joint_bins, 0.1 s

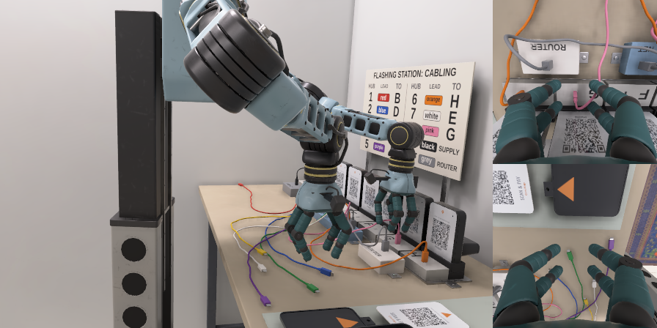R joints 23 73 -66 134 47 -72 -131, 281 -245 112, 3 1 -100, -97 -24 -3, 39, tips 19 -28 131, 19 27 131, -19 28 131, -19 -27 131. L joints 53 0 -67 50 49 -84 -32, 508 9 88, -5 0 -100, -22 98 1, 39, tips 19 28 131, 19 -27 131, -19 -27 131, -19 27 131. Torso joints 841. Base. Camera 148 -995 407, -1 98 -18, 100 2 3

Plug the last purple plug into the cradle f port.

119 130 120 131 108 126 134 90 128 128 128 128 128 128 128 128 128 128 128 128 129 135 131 147 130 118 134 88 128 128 128 128 128 128 128 128 128 128 128 128 128 128 128 128
